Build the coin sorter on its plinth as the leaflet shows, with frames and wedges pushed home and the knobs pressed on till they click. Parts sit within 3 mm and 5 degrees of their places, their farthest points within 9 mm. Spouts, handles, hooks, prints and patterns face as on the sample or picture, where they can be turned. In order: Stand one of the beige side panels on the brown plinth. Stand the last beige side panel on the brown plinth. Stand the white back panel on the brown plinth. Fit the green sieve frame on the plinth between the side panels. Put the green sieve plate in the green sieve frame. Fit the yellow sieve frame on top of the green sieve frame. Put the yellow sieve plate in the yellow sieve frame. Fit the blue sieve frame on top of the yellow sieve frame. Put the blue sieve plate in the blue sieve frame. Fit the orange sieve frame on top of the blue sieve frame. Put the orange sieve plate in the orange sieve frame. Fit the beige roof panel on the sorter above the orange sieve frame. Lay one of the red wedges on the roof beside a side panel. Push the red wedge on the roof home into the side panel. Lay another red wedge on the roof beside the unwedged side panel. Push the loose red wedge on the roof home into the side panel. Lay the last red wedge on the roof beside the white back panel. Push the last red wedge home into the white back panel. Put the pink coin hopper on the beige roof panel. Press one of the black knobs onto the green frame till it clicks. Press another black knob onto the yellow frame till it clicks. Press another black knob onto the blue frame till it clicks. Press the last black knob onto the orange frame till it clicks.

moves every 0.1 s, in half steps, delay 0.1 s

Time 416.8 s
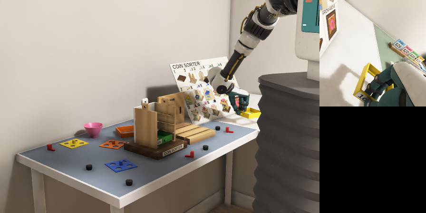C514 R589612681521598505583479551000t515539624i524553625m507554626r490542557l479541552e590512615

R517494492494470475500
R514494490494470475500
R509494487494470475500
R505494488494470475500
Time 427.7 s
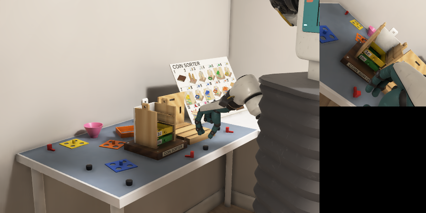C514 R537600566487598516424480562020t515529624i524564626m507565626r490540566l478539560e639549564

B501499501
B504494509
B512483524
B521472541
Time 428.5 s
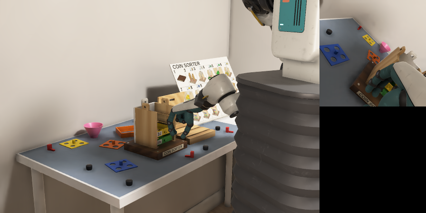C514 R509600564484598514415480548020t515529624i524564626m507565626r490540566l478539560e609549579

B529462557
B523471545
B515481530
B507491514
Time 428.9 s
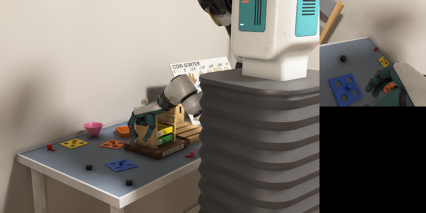C514 R480600558483598511408480533020t515529624i524564626m507565626r490540566l478539560e579549588

hold
hold
hold
hold
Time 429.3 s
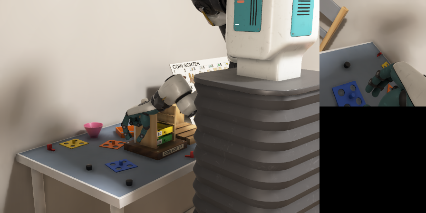C514 R478600556482598511407479531020t515529624i524564626m507565626r490540566l478539560e574549589

hold
hold
hold
hold
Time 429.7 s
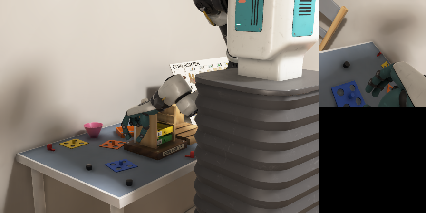C514 R477600556482598511407480531020t515529624i524564626m507565626r490540566l478539560e573549590

hold
hold
R484492502501496496500
R467486510502494491500
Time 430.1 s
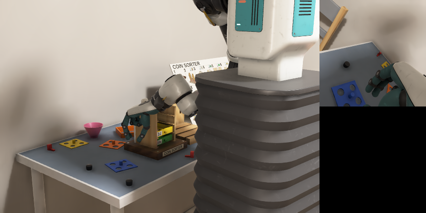C514 R477600556482598511407480530020t515529624i524564626m507565626r490540566l478539560e572548592

R450486522504492489500
R442494532505494488500
R438500540505494488500
R433506547506498490500
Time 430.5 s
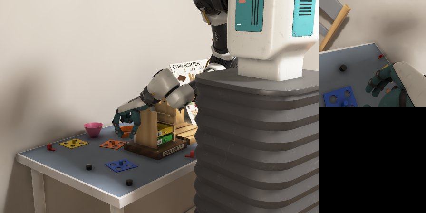C514 R469598561488599512404486526020t515529624i524564626m507565626r490540566l478539560e555544605

R431510554506500492500
R428516560507504494500
R424518568507506494500
R419520573508510498500
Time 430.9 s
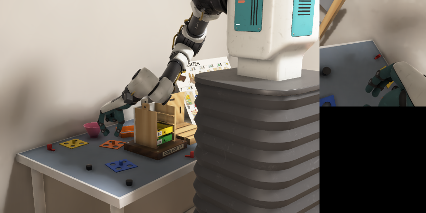C514 R455601572494599515404491525020t515529624i524564626m507565626r490540566l478539560e524524620

R417522575508510500500
R420522577506512501500
R422520576507512502500
R422520576505514505500
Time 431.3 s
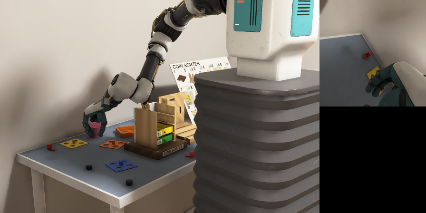C514 R438606588497598520406491532020t515529624i524564626m507565626r490540566l478539560e507513620

R424522576506514507500
R429522573504514507500
R436524567504514507500
R449520551503512505500
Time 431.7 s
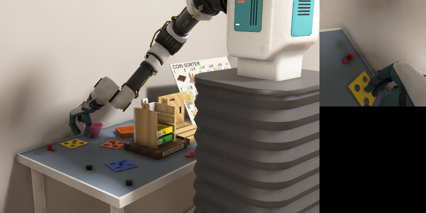C514 R423611605496597523410487541020t515529624i524564626m507565626r490540566l478539560e510526615

R467512533503508505500
R483504516
R495500503
R500498498
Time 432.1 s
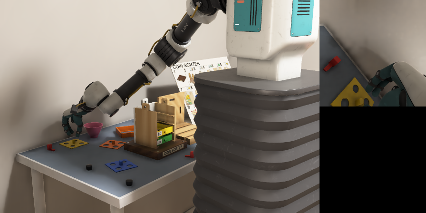C514 R414614613495597525413483546020t515529624i524564626m507565626r490540566l478539560e509534609

hold
hold
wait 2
R500494498
hold
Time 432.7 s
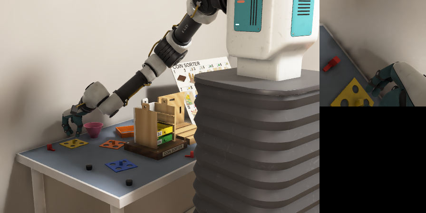C514 R414615613494597525413483546020t515529624i524564626m507565626r490540566l478539560e509535609

hold
hold
R501506498
R501516498
R501522498
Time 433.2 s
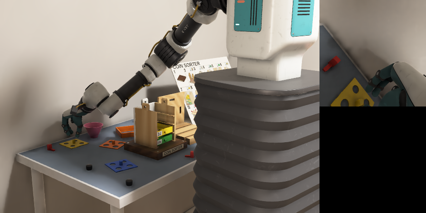C514 R414616614494597525413483546020t515529624i524564626m507565626r490540566l478539560e509535608

R501522498
R501522498
R501518498
hold
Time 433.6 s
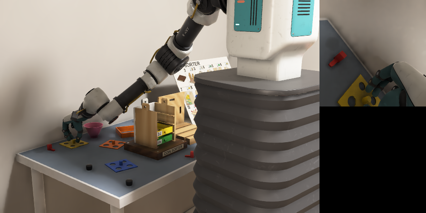C514 R414621614494597525413483546020t515529624i524564626m507565626r490540566l478539560e510541604

hold
R500500498
Rt501504501i500494500m500494500
hold
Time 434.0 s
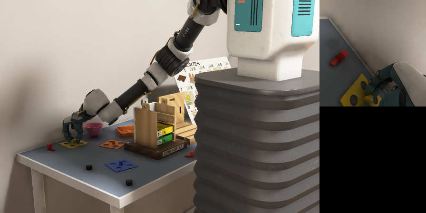C514 R414621613494597525413483546019t514530624i524564626m507565626r490540566l478539560e510542603

R502500500i500494500m500494500
Rt501506500i499494500m500499500
Rt501506500i500494500m500499499
Rt501506500i500499500
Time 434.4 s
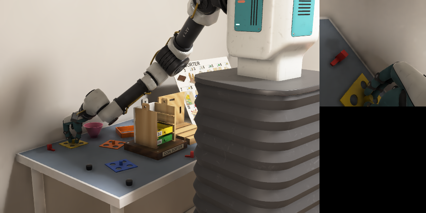C514 R414621613494597525413483546008t514536625i524557626m507560626r490540566l478539560e510542603

Rt501502500i500498499m500498499
Rt501505498i499495498m500496498r500500499l501500499
Rm499495498r500500497l501500497
Rt501505498i498494498
Rr500500497
Ri499496499m500496499r500501498l500500498
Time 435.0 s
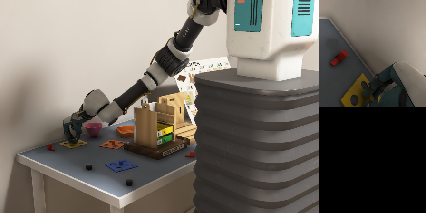C514 R414621613494597525413483546004t514538624i524555626m506559625r491540563l479539557e510542603

hold
hold
R500484498r499501498l500501499
R499466496
R496448491500498502500
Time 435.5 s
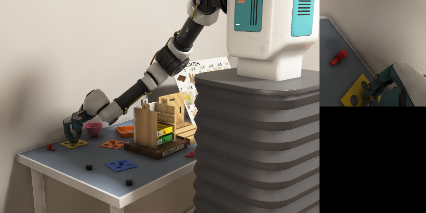C514 R414621613494597525413483546003t514538624i524554626m506558625r490541561l479539555e510542603

R493442479500496502500
R485440456501490506500
R476438436502484508500
R471438423502480510500
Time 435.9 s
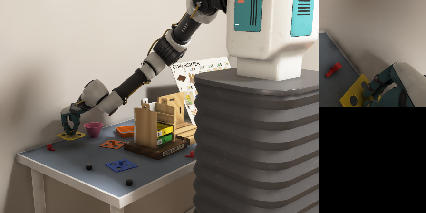C514 R412610609491596525412481543003t514538624i524554626m506558625r490541560l479540555e508533610

R468436419503478512500
R468434417501478512500
R470434417501478512500
R470436419500480510500
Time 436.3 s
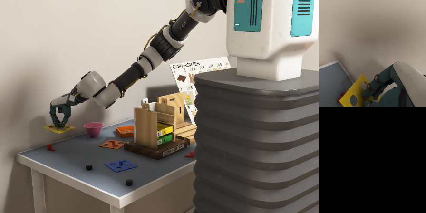C514 R406598593480595524408473529003t514538624i524554626m506558625r490541560l479540555e505529611

R468436419502480510500
R469440423503480512500
R475446430500482510500
R481460447500486508500
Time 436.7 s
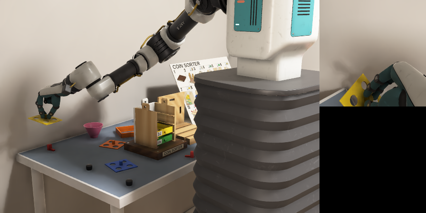C514 R399585577470593522407466516003t514538624i524554626m506558625r490541560l479540555e502531608

R487470464501490506500
R494484483
hold
R501498498
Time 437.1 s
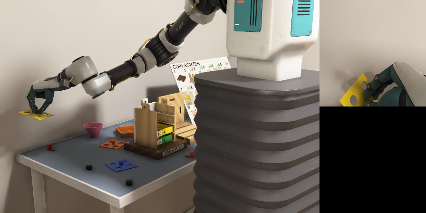C514 R396579569464591520408462508003t514538624i524554626m506558625r490541560l479540555e501534605

hold
hold
hold
hold
B501502493
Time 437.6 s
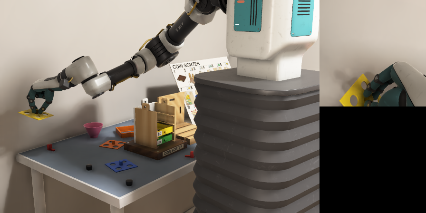C514 R396580569464591520408462509003t514538624i524554626m506558625r490541560l479540555e501534605

B502505482
B504509470
B506512458
B507515447
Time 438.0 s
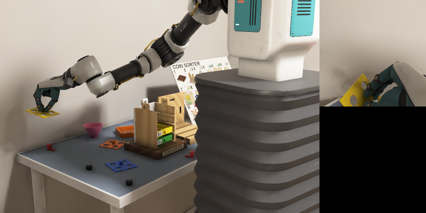C514 R400580578466591522409462515003t514538624i524554626m506558625r490541560l479540555e506534606

B508518438
B510520432
B511521428
B511522425
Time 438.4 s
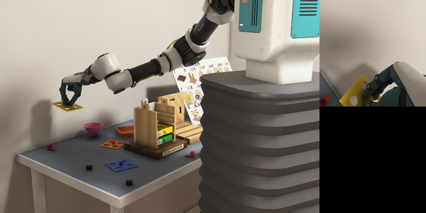C514 R421579603471591529414462535003t514538624i524554626m506558625r490541560l479540555e532534607

B510522425
B510521427
B510519431
B509518437
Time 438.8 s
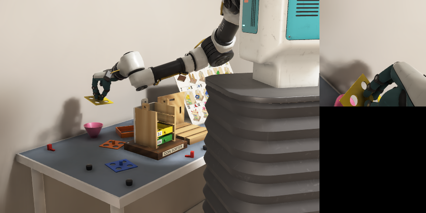C514 R447579623479591535424462553003t514538624i524554626m506558625r490541560l479540555e555534603

B507516444
B506513455
B505510466
Rt501507498m500497499l500500499 B503506479
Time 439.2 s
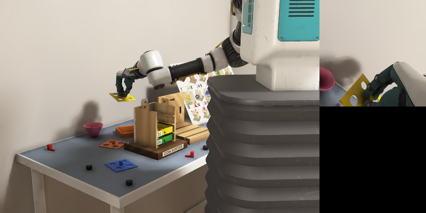C514 R465579633484591538432462563003t514538624i524554626m506558625r490541560l479540555e570534597

B501502491
hold
hold
hold
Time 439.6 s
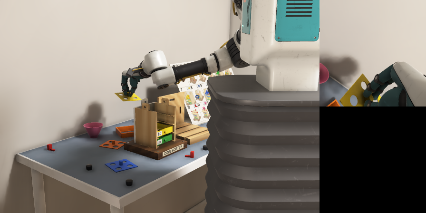C514 R467580635485591538433462564003t514538624i524554626m506558626r490541560l478540554e571534597

hold
R500488482502500500500
R502478467504498501500
R505464443508496500500
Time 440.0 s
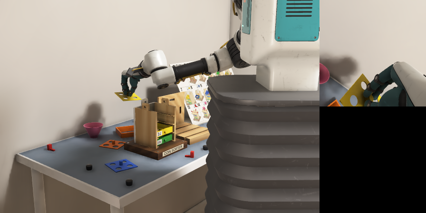C514 R467579633485591539433462564003t514538624i524554626m506558626r490541560l478540554e571534596

R507454424513496501500
R511450409515494501500
R517450401516494500500
R529456396516492496500
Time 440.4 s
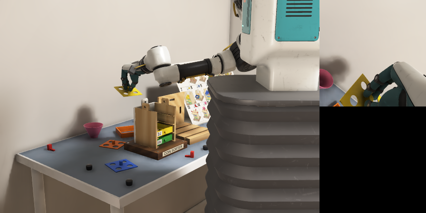C514 R469570618482587546431456558003t514538624i524554626m506558626r490541560l478540554e574537594

R537466398515492494500
R550476400515492494500
R560486405515492492500
R569496411510490489500
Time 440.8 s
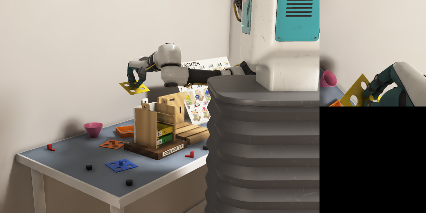C514 R480563596483582555426452548003t514538624i524554626m506558626r490541560l478540554e582556572

R575506416505490488500
R581518425501488487500
R583530435494488485500
R584544449486488485500
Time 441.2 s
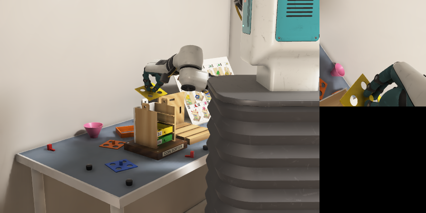C514 R494565582485582556420457541003t514538624i524554626m506558626r490541560l478540554e594561554

R581556460480488486500
R574572476476490487500
R563580489472492488500
R552588504471494489500
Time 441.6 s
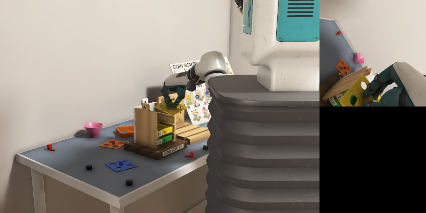C514 R511578575489590543413470540003t514538624i524554626m506558626r490541560l478540554e614550549

R540586513469498491500
R521576520476500493500
R500558525483500496500
R483536525
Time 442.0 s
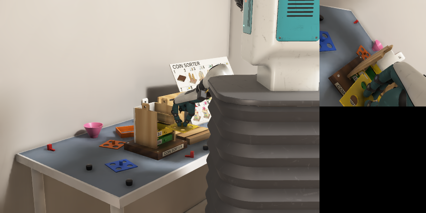C514 R518596578494597525411483543003t514538624i524554626m506558626r490541560l478540554e618532572

R476516520
R482504510500500500500
hold
hold
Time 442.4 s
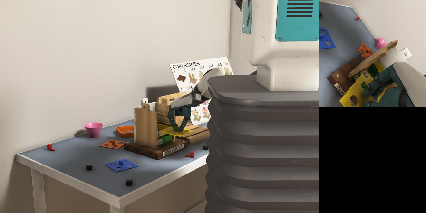C514 R515599582494597522411484543003t514538624i524554626m506558626r490541560l478540554e613530580

hold
hold
hold
R497500497
hold
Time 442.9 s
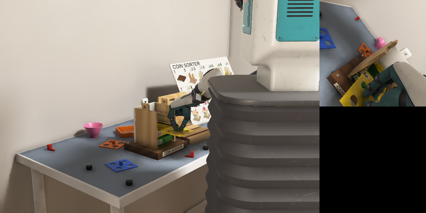C514 R515599582494597523411484543003t514538624i524554626m506558626r490541560l478540554e613530580

R497500497
hold
R497498497
hold
R496498499
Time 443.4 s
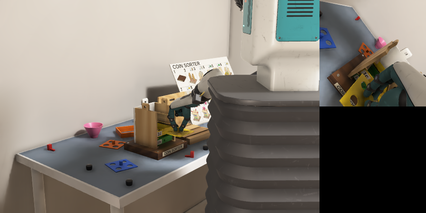C514 R515600582494597523411484543003t514538624i524554626m506558626r490541560l478540554e613531580

R491502506
R488502511
R486500512
R488500509500500500500
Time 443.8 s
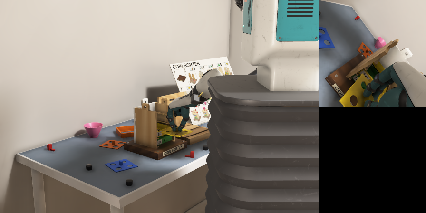C514 R513600583494597522411484543003t514538624i524554626m506558626r490541560l478540554e611530582

R487500507
R490498502
hold
hold
